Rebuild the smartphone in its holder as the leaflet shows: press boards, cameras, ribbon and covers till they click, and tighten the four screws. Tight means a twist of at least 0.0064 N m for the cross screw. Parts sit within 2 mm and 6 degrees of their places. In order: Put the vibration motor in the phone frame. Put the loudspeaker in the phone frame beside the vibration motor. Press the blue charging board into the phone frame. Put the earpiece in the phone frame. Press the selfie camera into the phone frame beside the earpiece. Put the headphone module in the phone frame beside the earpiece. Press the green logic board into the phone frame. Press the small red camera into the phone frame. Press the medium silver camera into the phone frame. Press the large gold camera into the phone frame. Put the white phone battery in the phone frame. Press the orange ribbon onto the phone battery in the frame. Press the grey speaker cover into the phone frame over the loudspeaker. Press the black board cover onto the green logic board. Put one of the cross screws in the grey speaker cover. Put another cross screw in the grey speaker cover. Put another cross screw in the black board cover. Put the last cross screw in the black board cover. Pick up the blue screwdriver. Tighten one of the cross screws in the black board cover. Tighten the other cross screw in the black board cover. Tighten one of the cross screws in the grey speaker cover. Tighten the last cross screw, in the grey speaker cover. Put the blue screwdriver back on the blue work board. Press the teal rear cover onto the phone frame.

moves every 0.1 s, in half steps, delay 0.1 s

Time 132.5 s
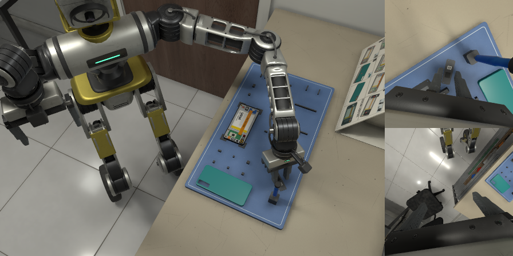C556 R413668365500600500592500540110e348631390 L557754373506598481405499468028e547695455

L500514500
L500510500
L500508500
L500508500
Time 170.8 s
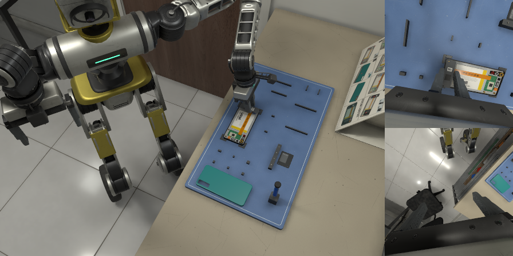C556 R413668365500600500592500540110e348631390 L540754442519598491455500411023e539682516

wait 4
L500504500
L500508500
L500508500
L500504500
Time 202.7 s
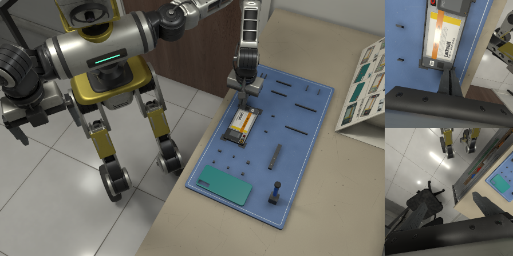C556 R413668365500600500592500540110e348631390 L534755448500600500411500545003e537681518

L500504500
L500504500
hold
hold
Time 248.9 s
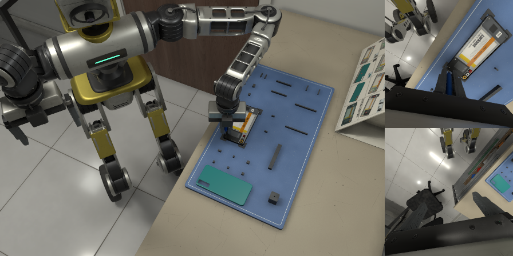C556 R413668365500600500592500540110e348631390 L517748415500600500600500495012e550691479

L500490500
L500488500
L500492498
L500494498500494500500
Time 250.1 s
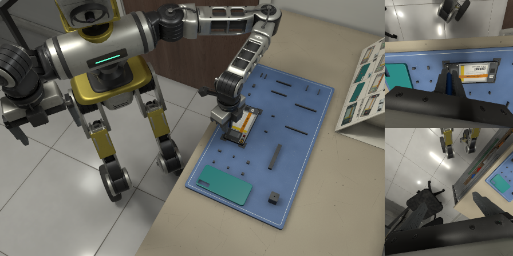C556 R413668365500600500592500540110e348631390 L518746416500600500561500579012e550691480

L501500504500406500500
L501500504500406500500
L501500504500406500500
L501500504500406500500
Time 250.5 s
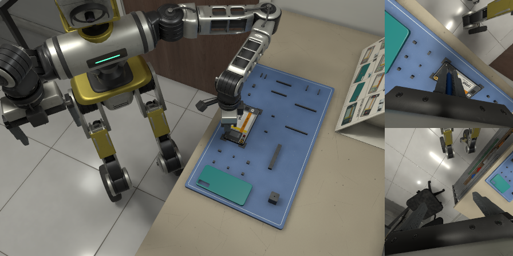C556 R413668365500600500592500540110e348631390 L518746417500600500493500600012e550690481

L501500504500406500500
L501500504500404500500
L503500505498404500500
L503500505498406500500
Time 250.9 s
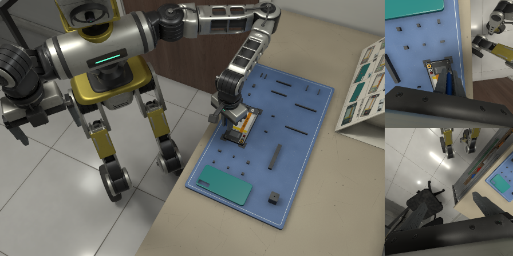C556 R413668365500600500592500540110e348631390 L519746418500600500428500569012e550691483

L501500504500406500500e500494502
L502500502500406500500
L502500502500406500500
L501500504500406500500
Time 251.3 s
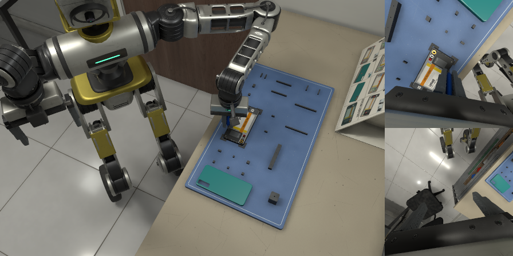C556 R413668365500600500592500540110e348631390 L519746419500600500400500504012e550690484

L501500504500404500500
L503500505500404500500
L503500505500406500500
L501500504500406500500
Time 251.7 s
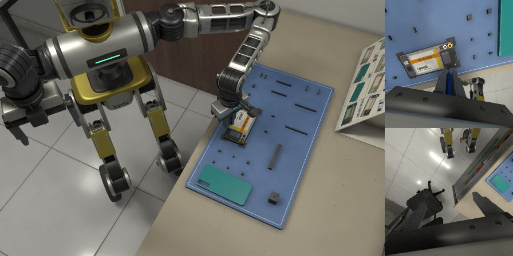C556 R413668365500600500592500540110e348631390 L520746420500600500423500436012e550690485

L501500504500406500500
L501500504500406500500e501494506
L501500504500406500500
L501498504500408500500
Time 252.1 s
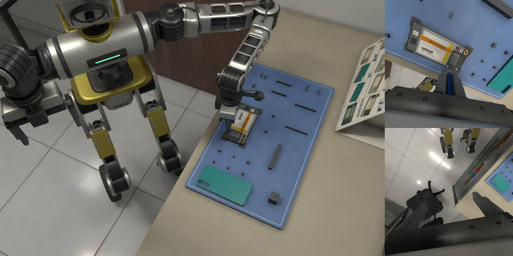C556 R413668365500600500592500540110e348631390 L520746421500600500485500401012e550690486

L501500504500418500500
L502504502500434500500
L502506502500456500500
L502506502500474500500
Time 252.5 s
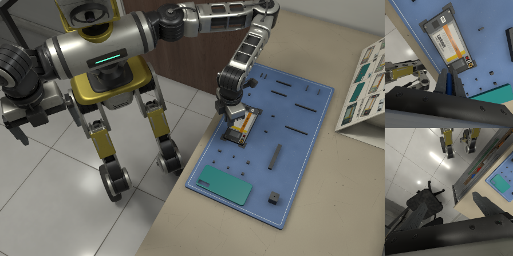C556 R413668365500600500592500540110e348631390 L520746421500600500541500409012e549690487

L500502500500486500500
L500500500500494500500
hold
hold
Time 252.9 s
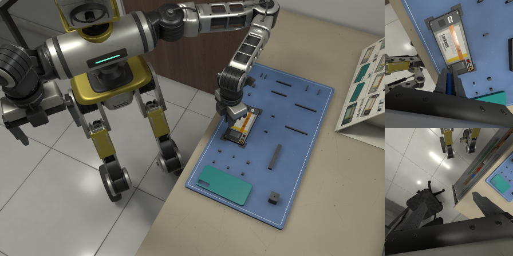C556 R413668365500600500592500540110e348631390 L520747422500600500549500413012e549690488

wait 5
L500504500
L500506500
L498508500
L498508502500506500500
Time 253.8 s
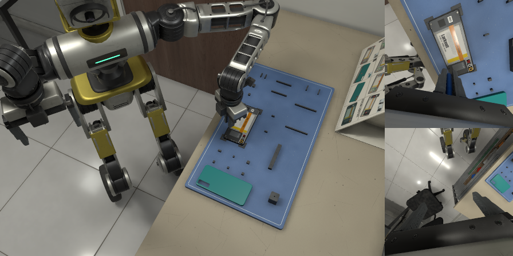C556 R413668365500600500592500540110e348631390 L520747422500600500549500413012e549690488

L500506502500548500500
L500506502502592500500
L500506502502610500500
L500506502502614502500
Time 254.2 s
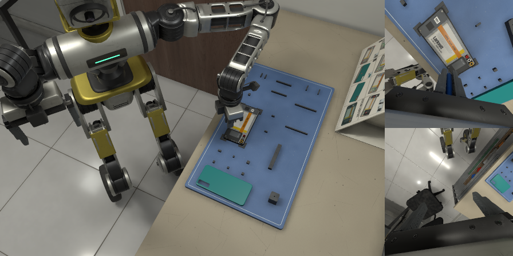C556 R413668365500600500592500540110e348631390 L520748422501600500516500401012e549690488

L500506502500614502500e500492500
L500506500500614500500
L500506500500616500500
L500506500500616500500
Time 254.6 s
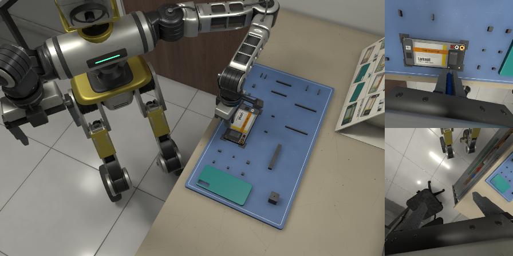C556 R413668365500600500592500540110e348631390 L520748422500600500435500424012e549690488

L500506500500614500500
L500506500500614500500
L500506500500614500500
L498506500500614500500
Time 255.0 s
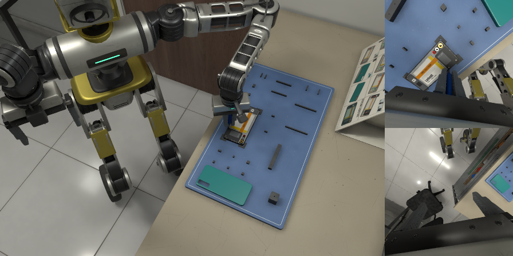C556 R413668365500600500592500540110e348631390 L520748422500600500400500501012e549690488

L498506500500614500500
L500506500502616500500
L500506502502616500500
L500506502500614502500e500494502
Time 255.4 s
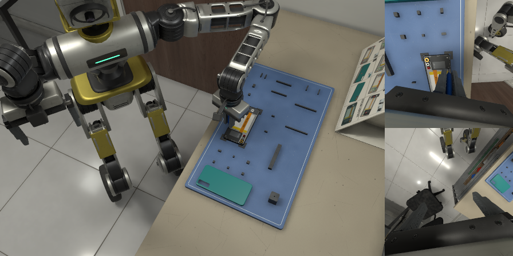C556 R413668365500600500592500540110e348631390 L520748422501600500436500577012e549690487

L500506502500614502500
L500506500500614500500
L498506500502614500500
L500506500502616500500
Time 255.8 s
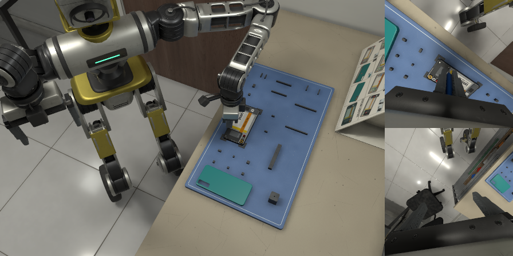C556 R413668365500600500592500540110e348631390 L520748422500600500517500598012e549690488

L500506502500616500500
L500504502500614500500
L500504500502614500500
L500504500502606500500
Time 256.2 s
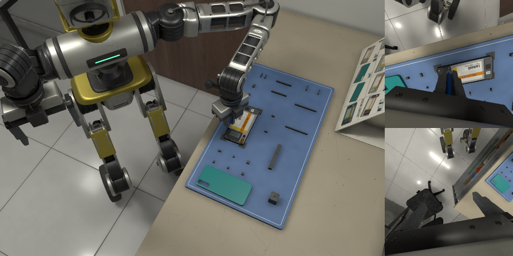C556 R413668365500600500592500540110e348631390 L520748422501600500587500550012e549690488

L500504500500566502500
hold
hold
hold
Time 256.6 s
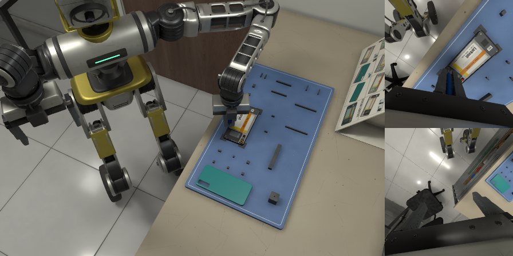C556 R413668365500600500592500540110e348631390 L520748422500600500600500501012e549690488

hold
L500502500500494500500
L500500500500488500500
L500500500500484500500e501492496
L500500500500484500500
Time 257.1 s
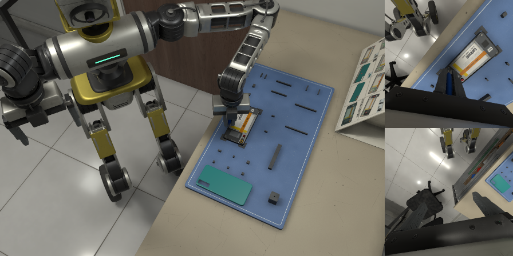C556 R413668365500600500592500540110e348631390 L520748422500600500600500505012e549690488

L500498500500488500500
hold
L500498500
hold
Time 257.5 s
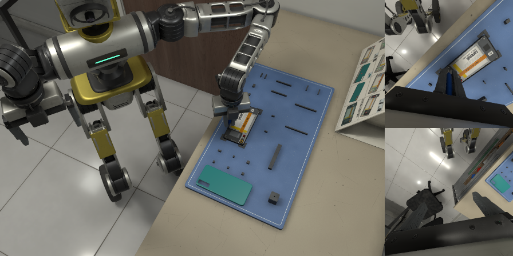C556 R413668365500600500592500540110e348631390 L520748422500600500599500513012e549689488

L500496500
L500496500500492500500
L500498500500452500500
L500500500500410500500
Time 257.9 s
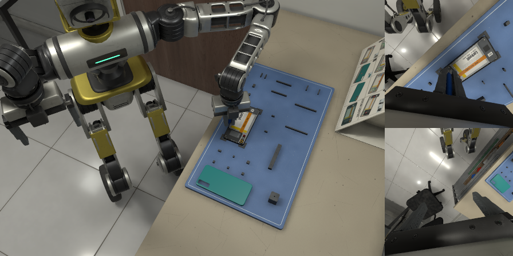C556 R413668365500600500592500540110e348631390 L520747422500600500598500521012e549689488

L500500500500392500500
L500500500500388500500
L500500500500388500500
L500500500500388500500
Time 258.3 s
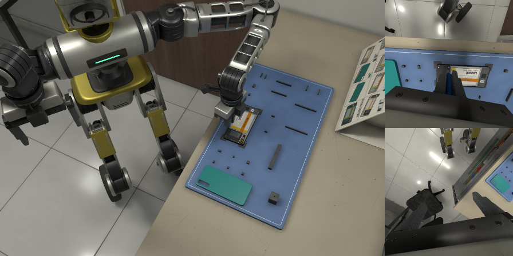C556 R413668365500600500592500540110e348631390 L520747422500600500551500586012e549690488

L498500500500388500500
L498500500500388500500
L500500500500388500500
L500500500500388500500e502492500
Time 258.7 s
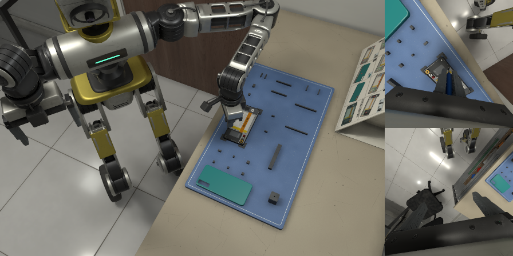C556 R413668365500600500592500540110e348631390 L520747422500600500468500595012e549690488

L500500500500388500500
L500500500500388500500
L502500500500388500500
L502500500500388500500
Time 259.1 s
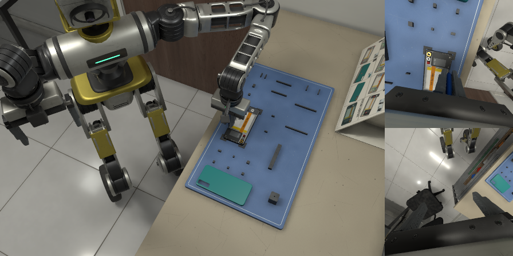C556 R413668365500600500592500540110e348631390 L520747422500600500407500538012e549689488

L500500500500388500500
L500500500500388500500
L500500500500388500500
L500500500500388500500
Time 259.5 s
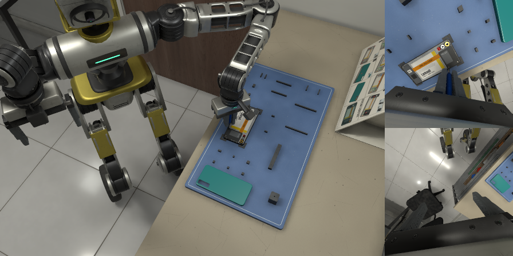C556 R413668365500600500592500540110e348631390 L520747422500600500411500454012e549690488

L500500500500388498500
L500500500500388500500
L498500500500388500500e502492498
L500500500500386500500
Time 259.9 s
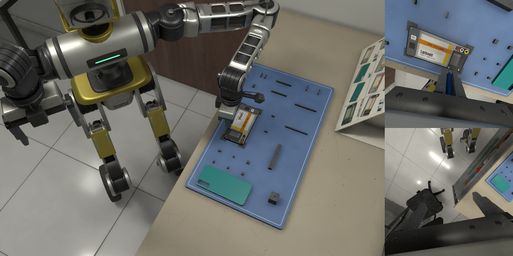C556 R413668365500600500592500540110e348631390 L520747422500600500477500403012e549690488

L500500500500388500500
L500502500500396500500
L500504500500436500500
L500508500500486500500
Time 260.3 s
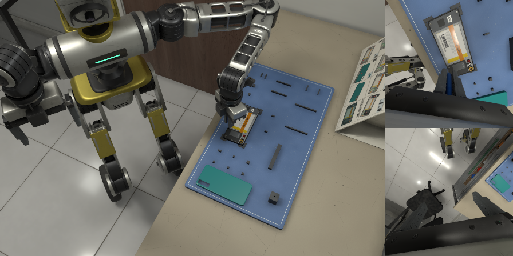C556 R413668365500600500592500540110e348631390 L520747422500600500553500415012e549690488

L500506502500544500500
L500506502502592500500
L500506500502614500500
L500506500502618500500
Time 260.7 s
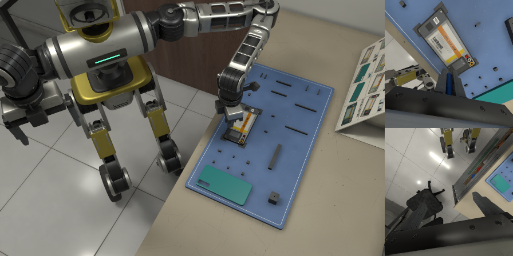C556 R413668365500600500592500540110e348631390 L520748422501600500513500401012e549690488

L500506500500618502500
L500506500500618502500
L498506500500618500500
L498506500500618500500
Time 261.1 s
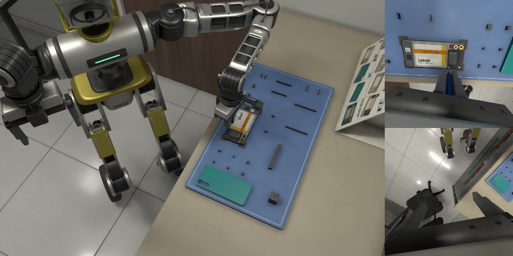C556 R413668365500600500592500540110e348631390 L520748422500600500431500427012e549690488

L498506500500618500500e502496502
L500506500500616502500
L500506500500616502500
L500506502500618500500
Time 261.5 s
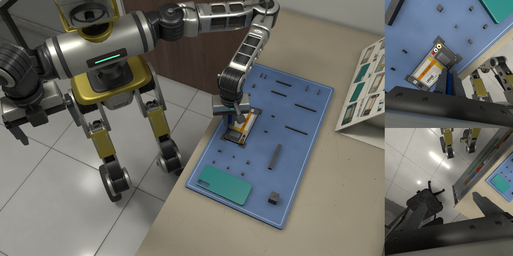C556 R413668365500600500592500540110e348630390 L520748422500600500400500506012e549690487

L498506502500618500500
L498506500502618500500
L498506500502618502500
L500506500500618502500e500494500
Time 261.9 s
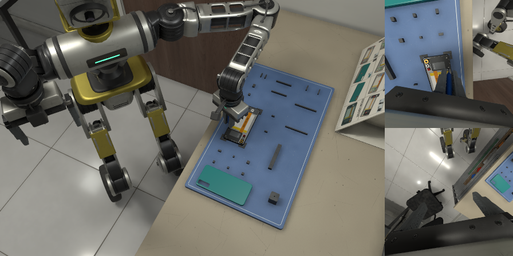C556 R413668365500600500592500540110e348630390 L520748422501600500442500582012e549690487

L500506502500618502500
L498506502500616500500
L498506502500616500500
L498506500502618500500
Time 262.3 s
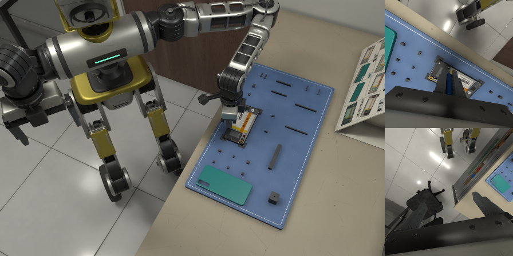C556 R413668365500600500592500540110e348631390 L520748422501600500526500597012e549690488

L498506500502618502500
L500504500502618502500
L500504502500618500500
L500506502500610500500
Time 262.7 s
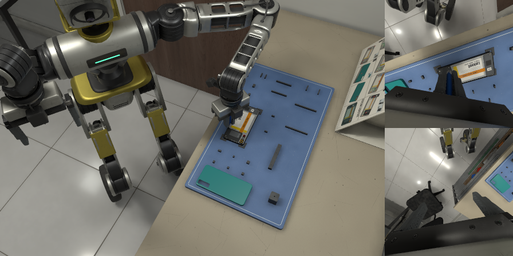C556 R413668365500600500592500540110e348631390 L520748422500600500591500541012e549690487

L500504500500568500500
hold
L500504500500504500500
hold
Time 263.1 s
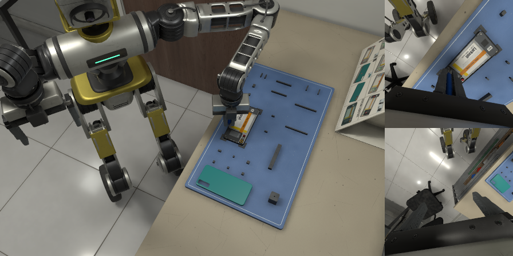C556 R413668365500600500592500540110e348631390 L520748422500600500600500501012e549690488

hold
L500502500502494500500
L500500500502488502500e502490498
L500500500500486502500
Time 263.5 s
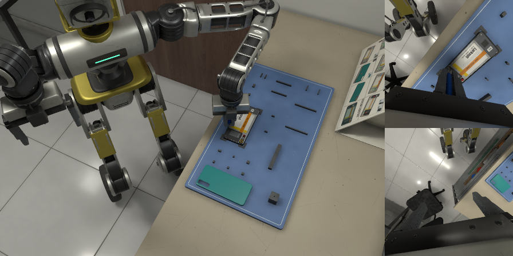C556 R413668365500600500592500540110e348631390 L520748422500600501600500504012e549690487

L500500500500484500500
L500498500500490500500
L500498500500496500500
L500498500
